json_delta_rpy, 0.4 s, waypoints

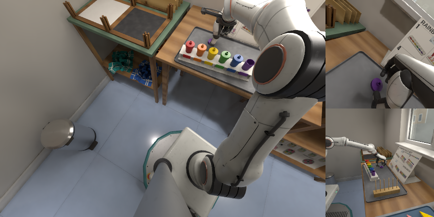R 690 370 24, 1 0 -100, 96 29 1, 33, tips 22 29 161, 22 105 163, 9 62 105, -14 57 94, -31 55 85. Base. Camera -15 193 550, 28 23 -93, 63 -78 0

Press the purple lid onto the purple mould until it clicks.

{"arm": {"position": {"x": -0.1, "y": 0.1, "z": -14.4}, "rotation": {"roll": 0.0, "pitch": 0.1, "yaw": 0.4}, "thumb": {"thumb_x": -0.1, "thumb_y": -0.8, "thumb_z": 0.6}, "index": {"index_x": 0.3, "index_y": -0.7, "index_z": -0.6}, "middle": {"middle_x": 0.0, "middle_y": 0.1, "middle_z": -1.3}, "ring": {"ring_x": -0.1, "ring_y": -0.1, "ring_z": -0.7}, "little": {"little_x": 0.3, "little_y": 0.0, "little_z": 0.2}}, "base": {"forward": -0.7, "left": 0.7, "turn_left": 0.0}}
